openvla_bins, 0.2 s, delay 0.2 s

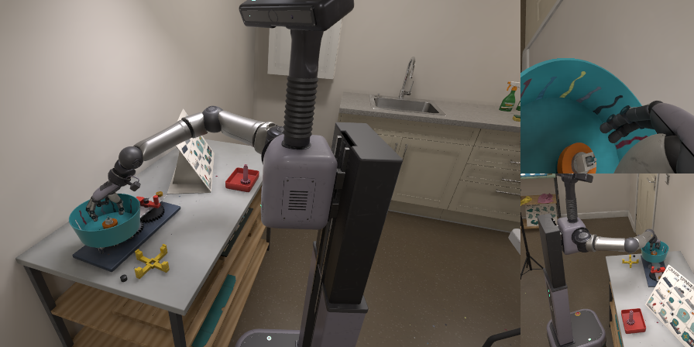R -480 129 900, -4 88 48, -91 17 -38, 59, tips 13 4 104, 20 75 105, 5 75 105, -8 34 55. Base. Camera 688, 3 -88 -47

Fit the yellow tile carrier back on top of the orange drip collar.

161 130 110 128 131 128 176 128 125 128 128 128 128 128 128 128 128 128 128 128 128 128
